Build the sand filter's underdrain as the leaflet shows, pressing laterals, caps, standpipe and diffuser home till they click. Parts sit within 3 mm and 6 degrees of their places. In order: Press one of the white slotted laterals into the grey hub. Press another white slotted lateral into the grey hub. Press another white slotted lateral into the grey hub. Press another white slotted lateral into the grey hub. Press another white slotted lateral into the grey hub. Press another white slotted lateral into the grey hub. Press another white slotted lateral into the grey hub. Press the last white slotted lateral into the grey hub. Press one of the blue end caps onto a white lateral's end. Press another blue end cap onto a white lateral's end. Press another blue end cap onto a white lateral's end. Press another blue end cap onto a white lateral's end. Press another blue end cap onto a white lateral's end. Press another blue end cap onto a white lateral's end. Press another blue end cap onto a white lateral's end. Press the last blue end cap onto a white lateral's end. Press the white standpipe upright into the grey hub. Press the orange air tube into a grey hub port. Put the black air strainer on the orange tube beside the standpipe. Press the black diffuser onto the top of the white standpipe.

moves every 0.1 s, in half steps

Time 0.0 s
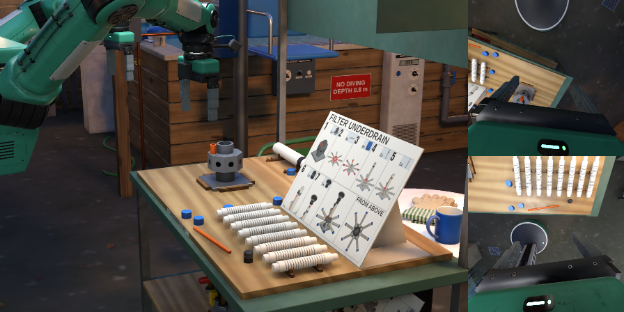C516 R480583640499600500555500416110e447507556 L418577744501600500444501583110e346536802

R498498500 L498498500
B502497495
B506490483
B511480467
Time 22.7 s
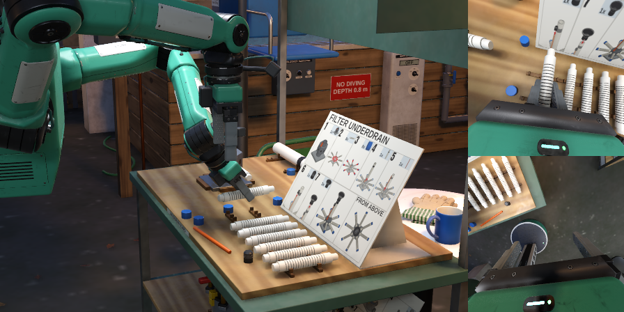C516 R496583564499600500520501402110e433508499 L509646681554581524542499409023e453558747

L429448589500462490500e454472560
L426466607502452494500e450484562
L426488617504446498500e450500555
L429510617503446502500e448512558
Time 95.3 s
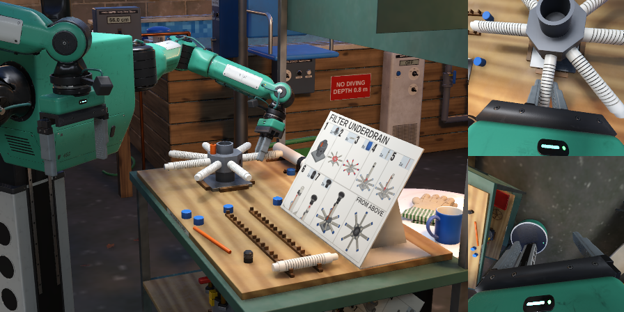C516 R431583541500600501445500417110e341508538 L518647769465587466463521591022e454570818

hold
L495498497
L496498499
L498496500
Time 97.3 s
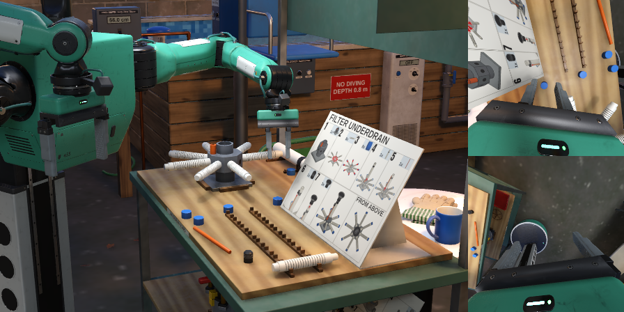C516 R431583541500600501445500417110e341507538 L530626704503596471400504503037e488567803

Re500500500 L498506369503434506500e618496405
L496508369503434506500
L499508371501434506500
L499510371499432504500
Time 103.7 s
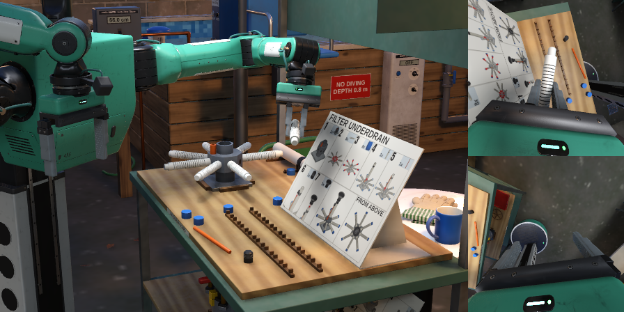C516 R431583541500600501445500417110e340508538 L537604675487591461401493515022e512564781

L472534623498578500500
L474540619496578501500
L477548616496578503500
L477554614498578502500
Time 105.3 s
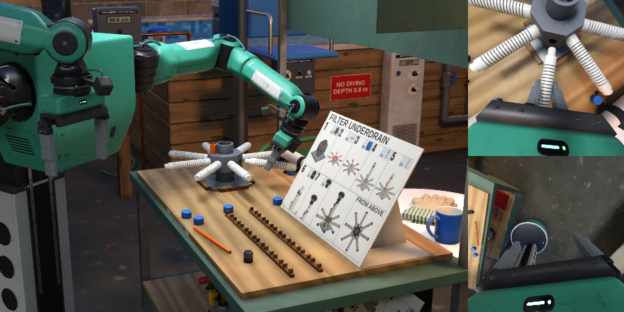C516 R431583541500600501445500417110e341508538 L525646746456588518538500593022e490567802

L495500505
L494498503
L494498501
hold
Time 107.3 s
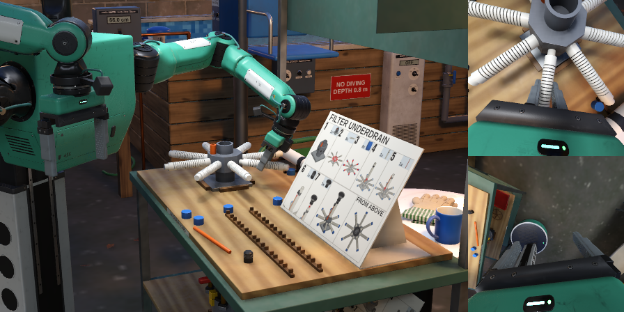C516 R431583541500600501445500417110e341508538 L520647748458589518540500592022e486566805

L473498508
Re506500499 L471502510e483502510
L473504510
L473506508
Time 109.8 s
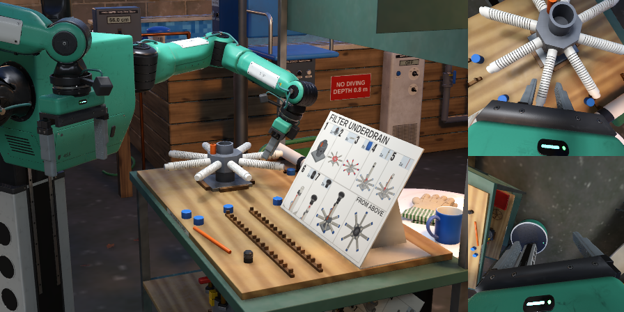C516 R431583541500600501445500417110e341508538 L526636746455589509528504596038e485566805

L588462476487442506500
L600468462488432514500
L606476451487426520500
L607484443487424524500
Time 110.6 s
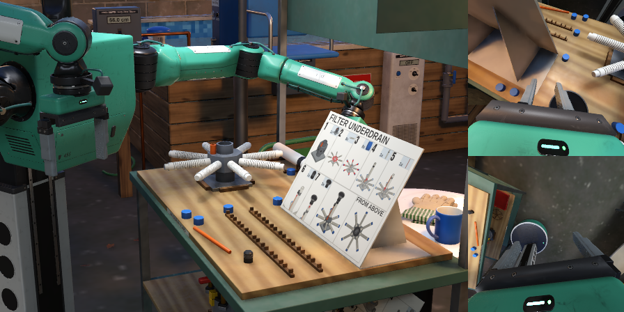C516 R431583541500600501445500417110e341508538 L572634725455570444430512570038e509571785

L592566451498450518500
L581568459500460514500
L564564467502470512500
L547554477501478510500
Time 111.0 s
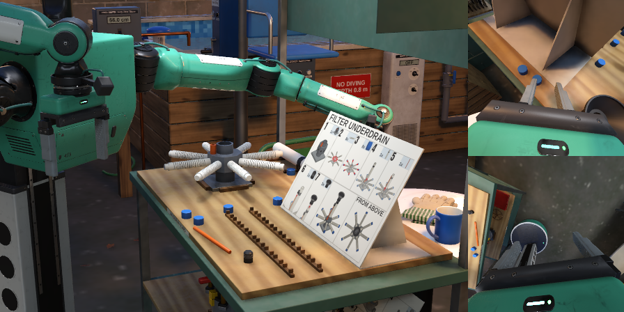C516 R432583541500600501445500417110e340508538 L589648717464565433413502549038e520581768

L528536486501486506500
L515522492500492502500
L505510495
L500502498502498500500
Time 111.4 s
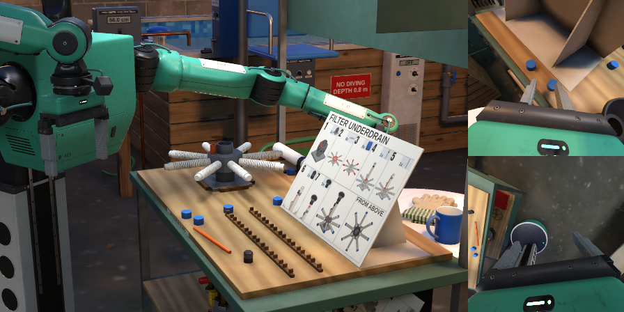C516 R431583541500600501445500417110e340508538 L592653715466564431410500544038e523587759

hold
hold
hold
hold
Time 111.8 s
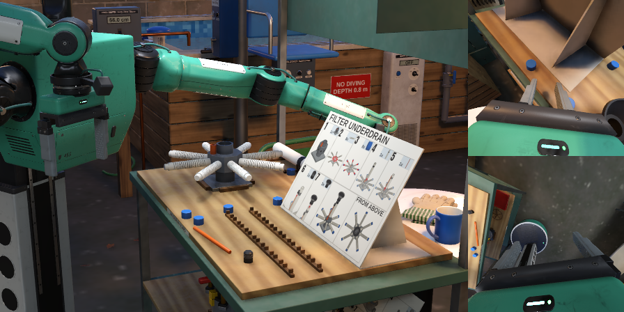C516 R431583541500600501445500417110e340508538 L592653715466564431410500544038e523586759

L488492502
L478486505
L463474513
L448464517
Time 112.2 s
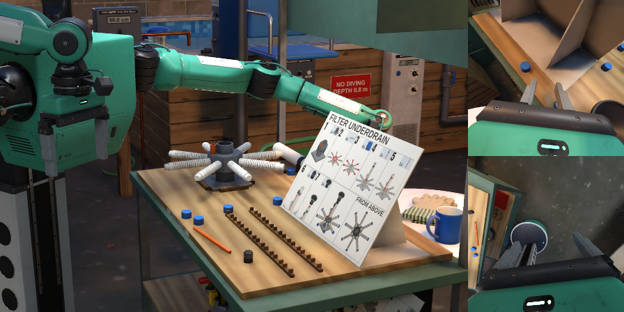C516 R432583541500600501445500417110e340508538 L587649717467564431410500544038e520583767

L432454521
L419448525
L413444526
L411446526
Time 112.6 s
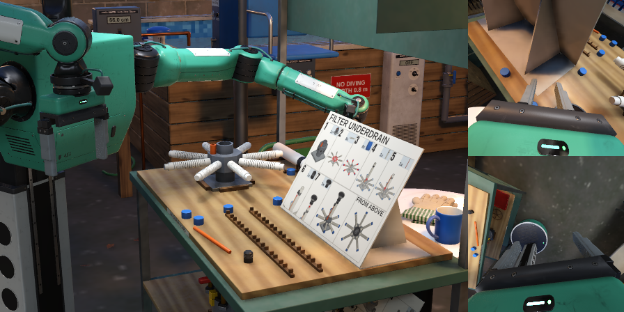C516 R431583541500600501445500417110e340508538 L573640721467565431410500543038e507575787

L411446528
L411448528
L409448529
L409450529
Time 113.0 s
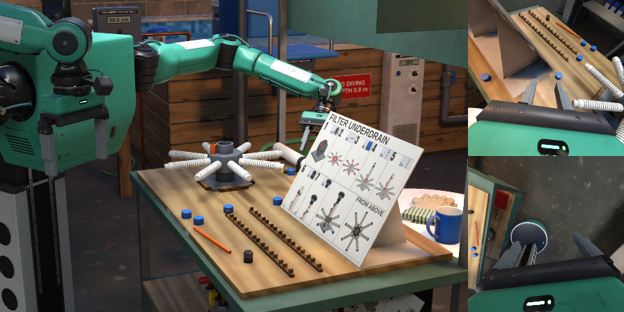C516 R431583541500600501445500417110e341508538 L552628728467565431410500543038e491567802

L409452529498502502500e422478549
L407452527e419484545
L407452527
L411456528
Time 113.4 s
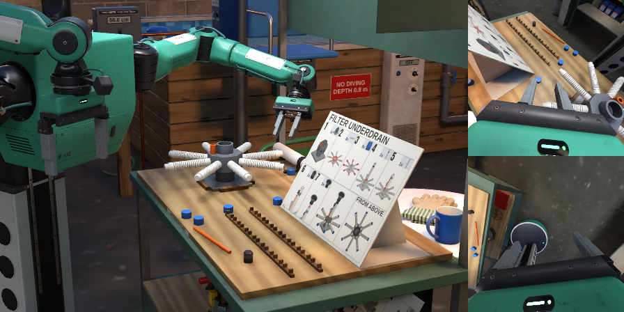C516 R431583541500600501445500417110e341508538 L532618734467564431410500544038e472562812

L421464525
L436468519
L456478514
L473488508
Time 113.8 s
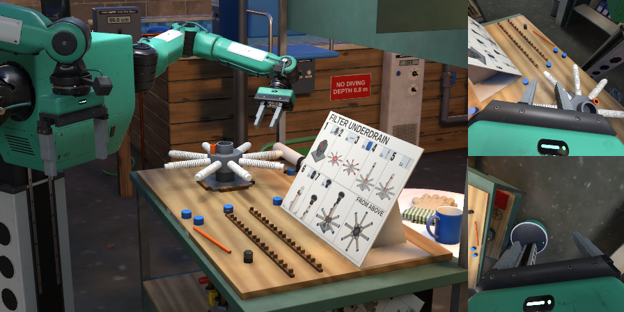C516 R431583541500600501445500417110e341508538 L521613737466564431410500544038e459559817

L486494504
hold
hold
hold
B499501500
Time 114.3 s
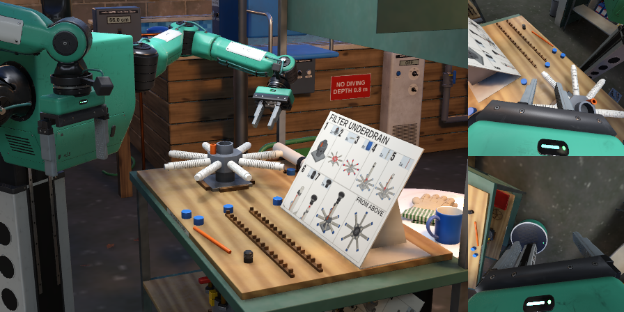C516 R431583541500600501445500417110e341508538 L520613738466564431410500544038e457559817

B494505501
L496498501 B485512504
B473520508
B463527511
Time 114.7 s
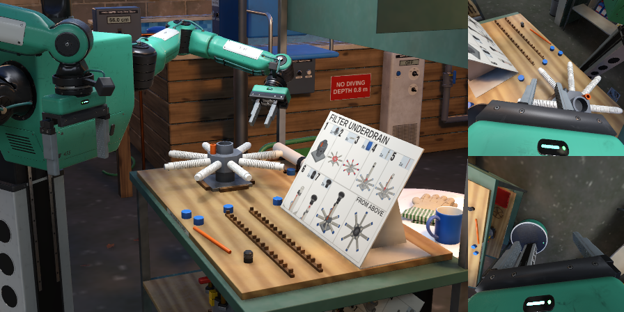C516 R431584545499600501445501416110e340508545 L518612743466564431410499544038e452559825

B457533513
B453536514
B451537514
B453535514
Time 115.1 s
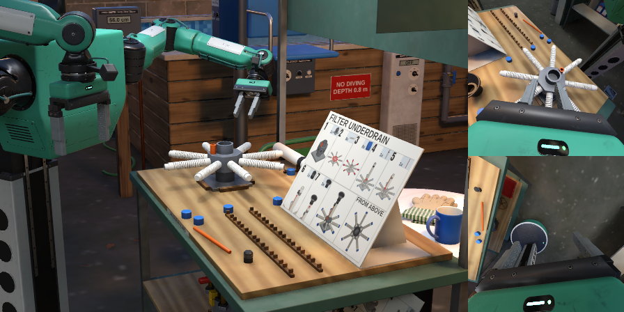C516 R427583571500600500449500414110e337508566 L506613772469564430408500540038e438559851

B458532513
B465526511
B474520508
B485511504
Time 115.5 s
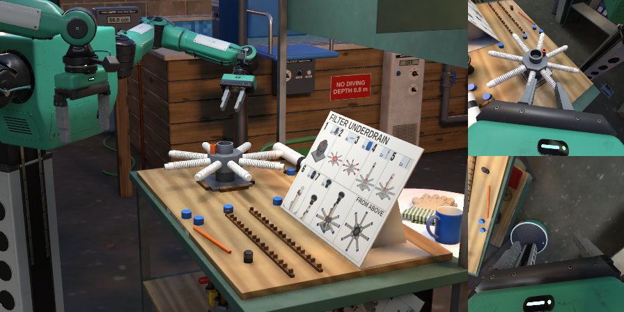C516 R424582593500600500452500412110e334508583 L495613797472564428407500537038e426559871

hold
hold
hold
hold
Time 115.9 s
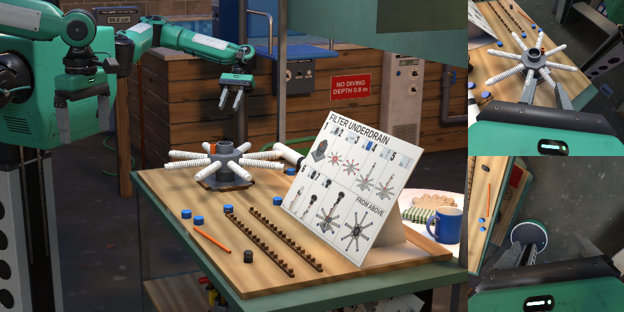C516 R424583594499600501452501412110e334508584 L494612798472564429407500536038e425559873

hold
hold
hold
hold
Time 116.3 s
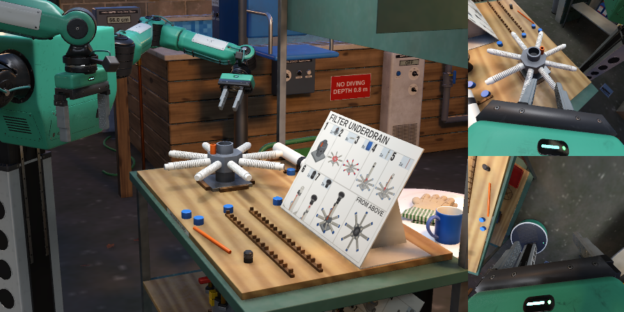C516 R423583596500600500452500412110e334508584 L494613800472564428407500536038e425559873

L500498490504504498500
L501496480510510496500
L506496466518518493500
L516496451525526489500
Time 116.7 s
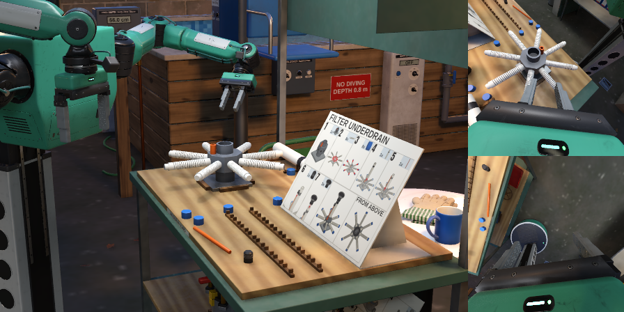C516 R423583595500600501452500412110e334508584 L495612796470568433409500541038e430559872

L531494438535538482500
L549490434541546476500
L569488435541552470500
L583488442536554464500
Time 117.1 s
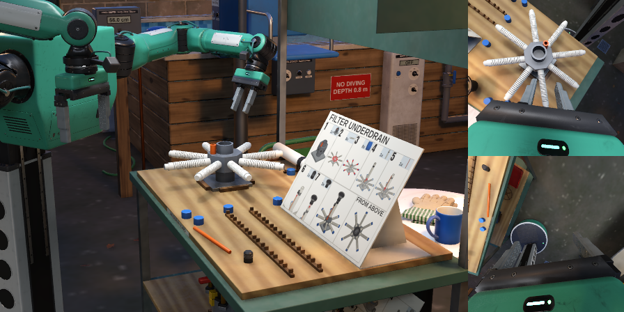C516 R424583595499600500452500412110e334508584 L506611782467589468428498569038e456565863

L596486451532554458500
L606484457528556455500
L614484461522556453500e587504428
L620484462518556451500
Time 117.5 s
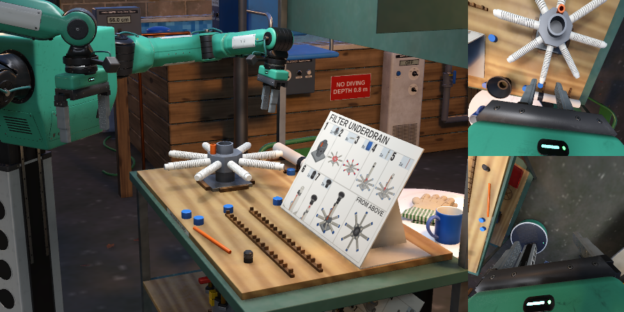C516 R423583595500600501452500412110e333508584 L529608772491600497461499592038e478569847

L624482462512558449500
L624482460508558450500
L624482458501558448500
L622486452496558450500
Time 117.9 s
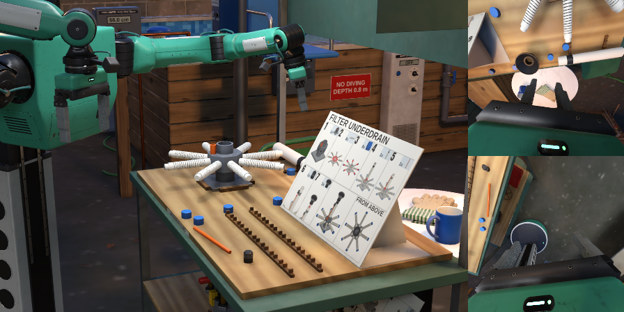C516 R423583595500600501452500412110e333508584 L556604762528596499503500600038e487569837

L615504444492556456500
L603528439490552466500
L579554438493542482500
L553576439498528496500
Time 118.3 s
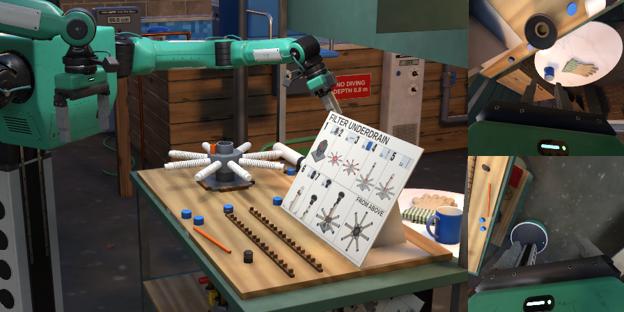C516 R423583595500600501452500412110e333508584 L576607750545587482536501593038e492574829

L529598443504518508500e535524438
L511610445509510518500e536530426
L496612452511502523500e534532422
L486608459513498525500e530534420
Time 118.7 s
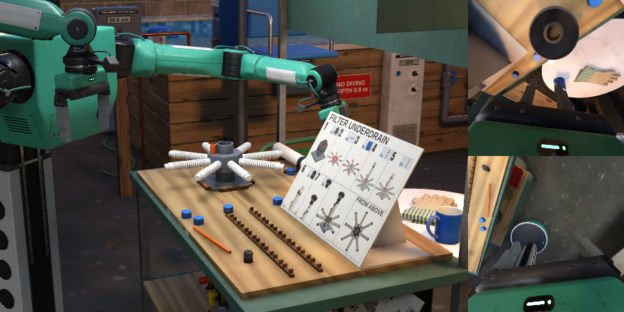C516 R423583595500600501452500412110e333508584 L582632736533593482547501589038e500580815

L486588469513496521500
L487568475511496517500
L489546484507498512500
L494528490502500508500
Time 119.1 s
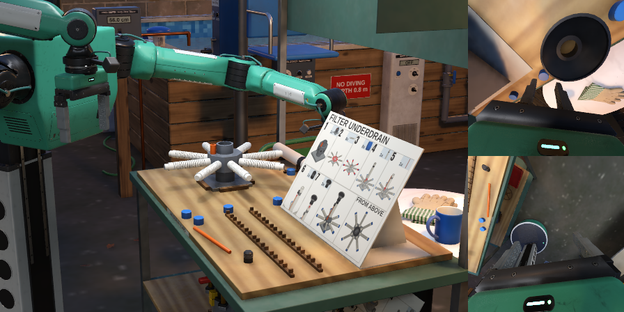C516 R423583595500600501452500412110e333508584 L579648730520598490545500590038e503585802

L496510496
hold
hold
L498498502
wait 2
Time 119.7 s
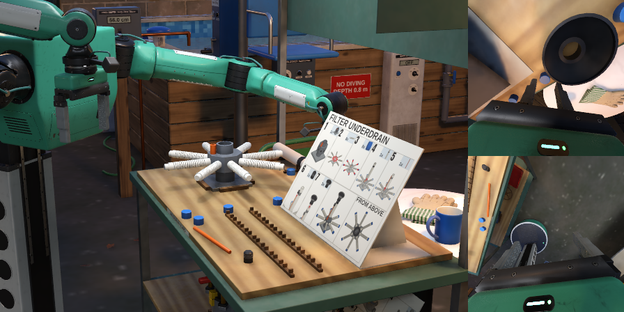C516 R423583595500600501452500412110e333508584 L579650730518598490545501589038e504586801

L498498502
L498498504
hold
hold
hold
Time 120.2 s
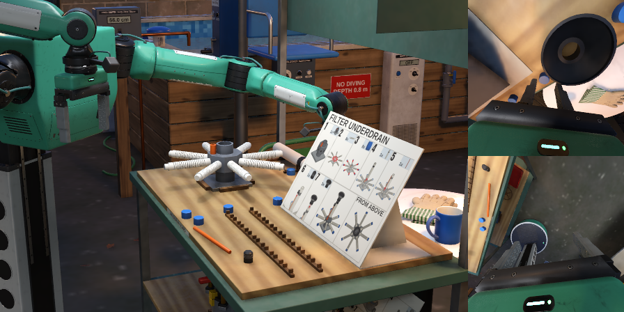C516 R423583595500600501452500412110e333508584 L579650730518598490545501589038e504586801

L502508496
L506518492
L512534489
L513544487
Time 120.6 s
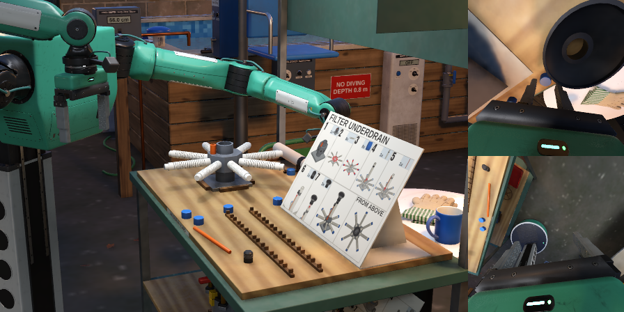C516 R423583595500600501452500412110e333508584 L581654729518598490545501589038e504588798

L508542492
L504528496
L500512502
hold
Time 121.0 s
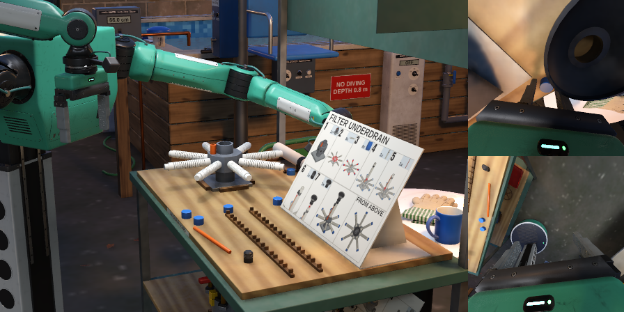C516 R423583595500600501452500412110e333508584 L582661727518598490545501589038e504591794

hold
L498498500502498500462
hold
L498496500500500500500
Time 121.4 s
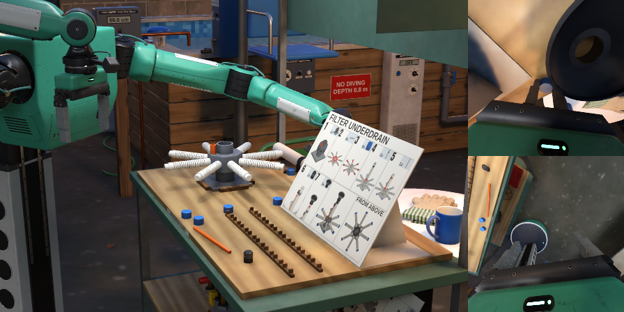C516 R423583595500600501452500412110e333508584 L582661727518598491544500590026e504591794

hold
hold
hold
hold
L500488500
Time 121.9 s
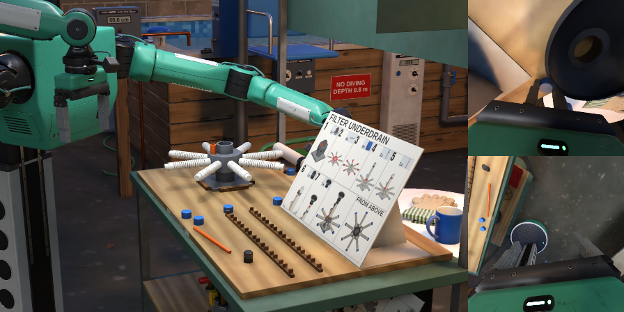C516 R423583595500600501452500412110e333508584 L582661727518598491544500590026e504591794

L498476502
L496454506498498500500
L495438514496496500500
L492434536490490498500
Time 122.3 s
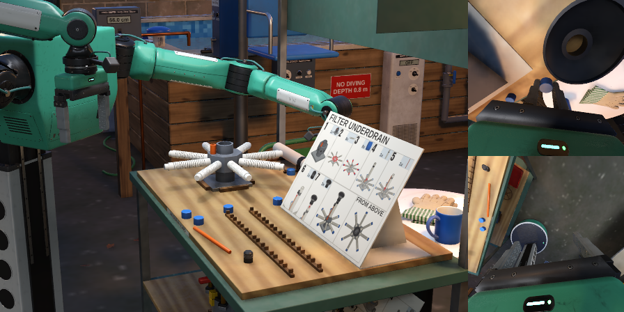C516 R423583595500600501452500412110e333508584 L582651729519598489542502591026e504587798

L485434559484482499500
L480430583478474499500
L476426593476470499500
L463430600480464501500
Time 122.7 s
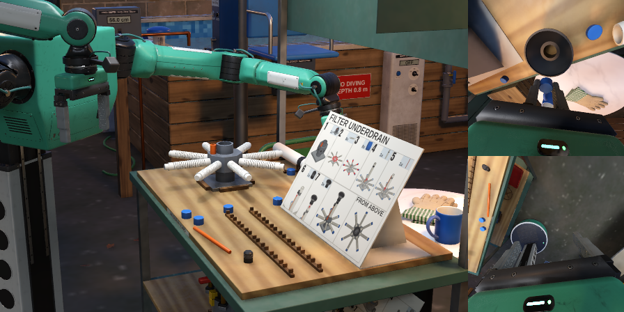C516 R423583595500600501452500412110e333508584 L578636747523595478523516596026e497582819

L447438601486456507500
L429450598495448516500
L410462590499444528500
L394474581502440536500
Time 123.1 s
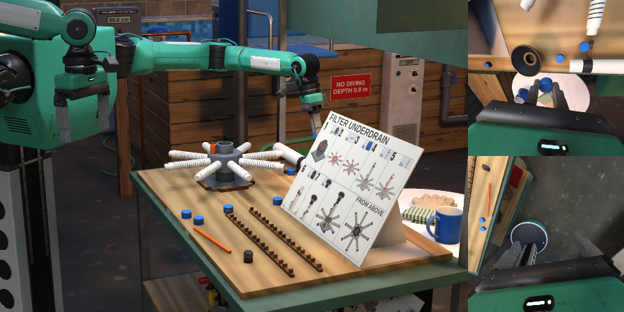C516 R423583595500600501452500412110e333508584 L561626768518597483482521596026e485576839

L383486574502438544500
L379494566500440548500
L377496560494442550500
L376494554488444551500
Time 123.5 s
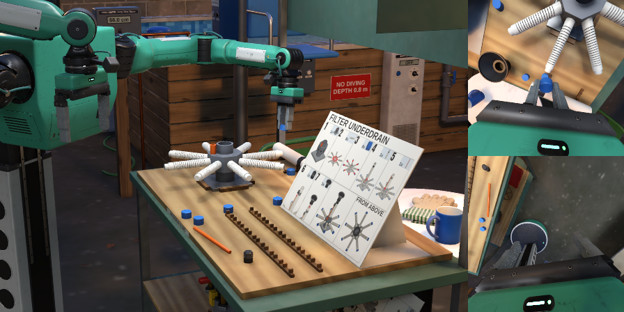C516 R423583595500600501452500412110e333508584 L536625781491598482438508578026e473571851

L376492552484444551500
L378492550478446547500
L382492550474448543500
L384490548468450538500e384450552
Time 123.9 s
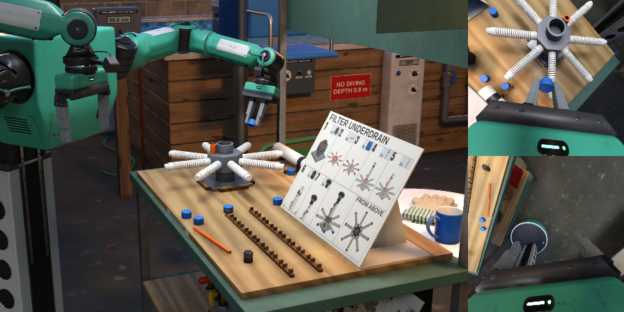C516 R423583595500600501452500412110e333508584 L511624792471587459412494548026e453563864

L386490548464452534500e370452546
L390490545459452528500e368456534
L398494543459452524500e367462524
L410502538461454518500
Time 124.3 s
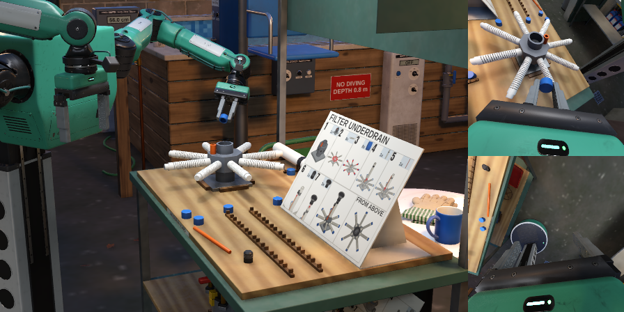C516 R423583595500600501452500412110e333508584 L489622802477564427403485518026e424553872

L424512536463456514500
L437522529464460510500
L449530524468462506500
L459538520470462503500
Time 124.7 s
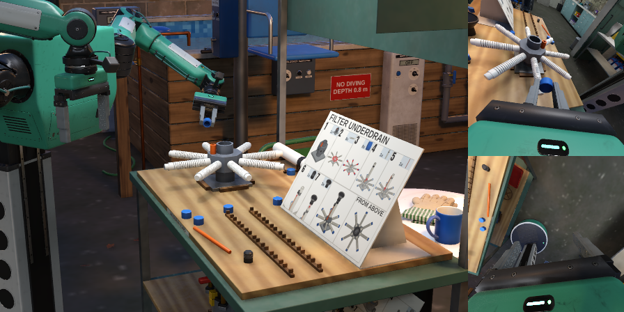C516 R423583595500600501452500412110e334507584 L476628808499542409402480492026e403552873

L467546518474462501500
L477552513478466499500
L484554509482470497500
L490548506486474495500
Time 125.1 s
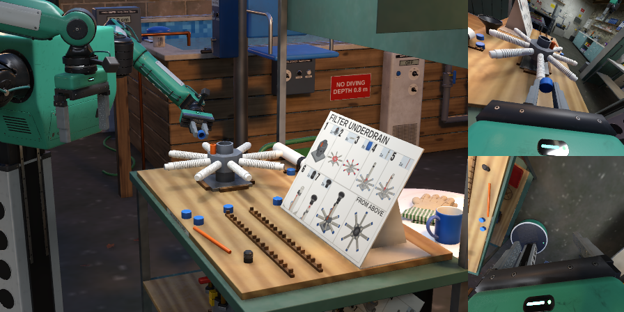C516 R423583595500600501452500412110e334507584 L472638810519527406406478474026e392562872

L492540506490478496500
L494528502494486496500
L496516502496492498500
L498508502498494498500
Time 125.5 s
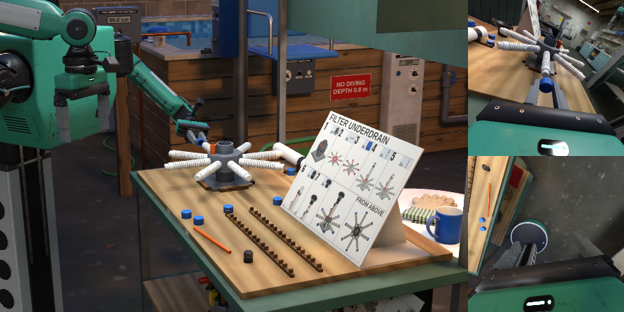C516 R423583595500600501452500412110e334507584 L471645811532521407409479464026e387570871

hold
L498500498
L498498496
L500498496
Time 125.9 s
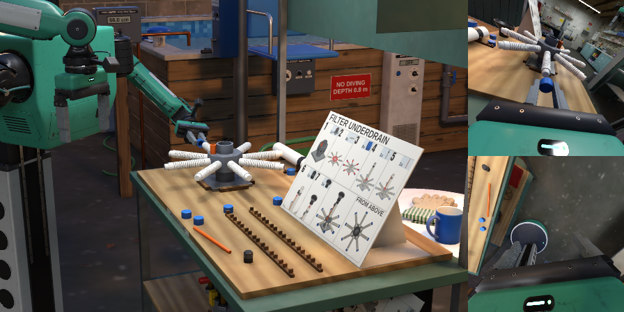C516 R423583595500600501452500412110e334507584 L471645811533521408409479463026e386571871

hold
hold
hold
L504498492498500500500
L507496486
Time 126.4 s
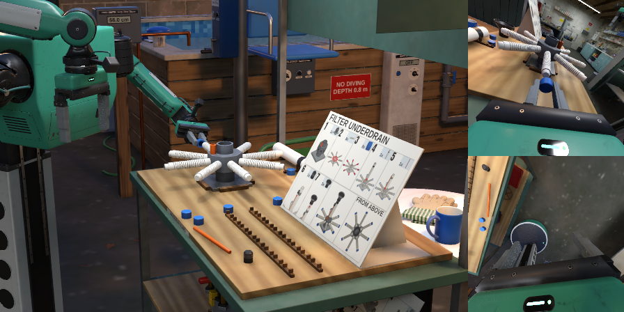C516 R423583595500600501452500412110e334507584 L472645810533520408409479463026e386571871

L509496484498500498500
L509496484498500498500
L507496484
L503498484
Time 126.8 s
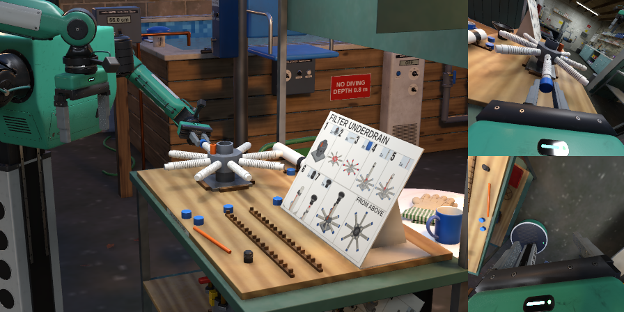C516 R423583595500600501452500412110e334507584 L474645807533519407409479464026e388573872

L503500486
L503498488
L503498484
L505498480
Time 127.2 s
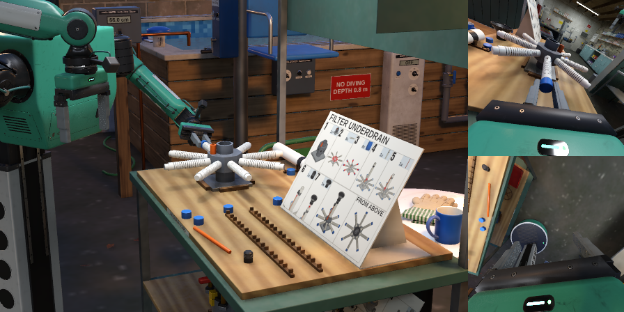C516 R423583595500600501452500412110e334507584 L475645804533519407409479464026e389574872

L507500480
L509500476
L509500472
hold
